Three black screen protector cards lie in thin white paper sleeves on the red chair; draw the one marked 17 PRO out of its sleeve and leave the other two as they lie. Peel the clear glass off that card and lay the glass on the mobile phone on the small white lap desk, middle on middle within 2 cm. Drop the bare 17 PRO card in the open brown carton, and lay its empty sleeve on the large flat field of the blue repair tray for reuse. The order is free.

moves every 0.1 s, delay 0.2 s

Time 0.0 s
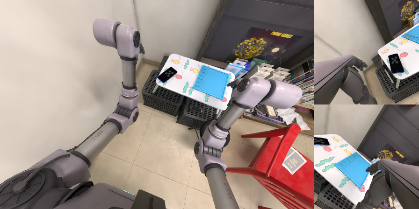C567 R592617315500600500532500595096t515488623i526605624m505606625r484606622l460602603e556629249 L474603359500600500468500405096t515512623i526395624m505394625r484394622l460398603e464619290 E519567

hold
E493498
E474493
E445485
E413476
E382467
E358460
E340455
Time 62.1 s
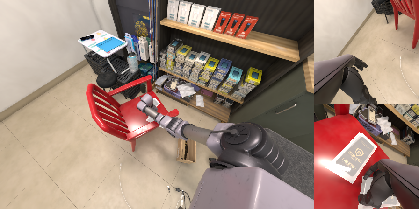C558 R481717359469587461569549554025t515519624i523573625m505544574r489540566l473538560e525640300 L420670190499597477578487439096t515512623i526395624m505394625r484394622l460398603e500650144 E446559

R489501490499492501500
R489501490499492500500
R489500491499492500500
R489500491500493501500
R489500491500493501500
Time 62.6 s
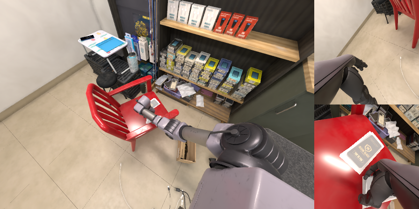C558 R475717354475586456559550564025t515519624i523574625m505544574r489540566l473538560e522640297 L420670190499597477578487439096t515512623i526395624m505394625r484394622l460398603e500650144 E446559

R490501490500492501500
R490501490499492501500
R490500490499492501500
R491500492499492501500
R492500493500492501500
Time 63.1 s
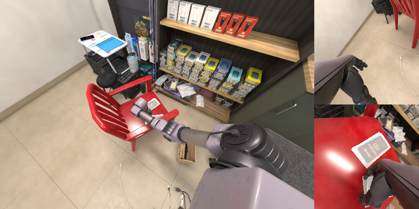C558 R470717349480586452549551571025t515519624i523574625m505544574r489540566l473538560e520640294 L420670190499597477578487439096t515512623i526395624m505394625r484394622l460398603e500650144 E446559

R492500493500492500500
R490501491500492500500
R489500490499492501500i500500501
R489500490499492501500
R490500490499493501500
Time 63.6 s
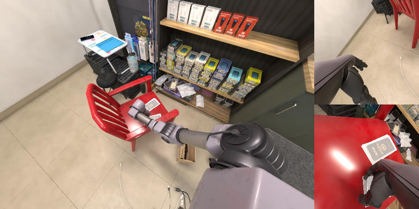C558 R466717345485585450539551576025t515519624i523573625m505544574r489540566l473538560e517640292 L420670190499597477578487439096t515512623i526395624m505394625r484394622l460398603e500650144 E446559

R490501490500493501500i500501500
R490501490500492501500
R490501491499492501500i500501499
R493500494
hold
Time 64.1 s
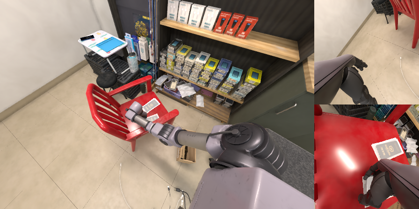C558 R461717340491585448527553581025t515519624i523573626m505544574r489540566l473538560e514639289 L420670190499597477578487439096t515512623i526395624m505394625r484394622l460398603e500650144 E446559

hold
hold
hold
hold
R501495501500501500500
R503490502501503499500
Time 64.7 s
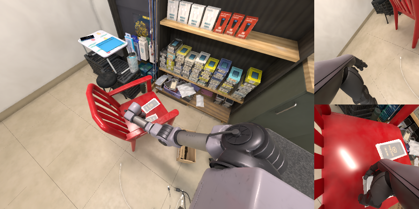C558 R460717339492584447525553581025t515519624i523574625m505544574r489540566l473538560e514639289 L420670190499597477578487439096t515512623i526395624m505394625r484394622l460398603e500650144 E446559

R509491505501509499500
R514496507501515499500
R517499510500518498500
R517499510500518498500
R516499510501518498500
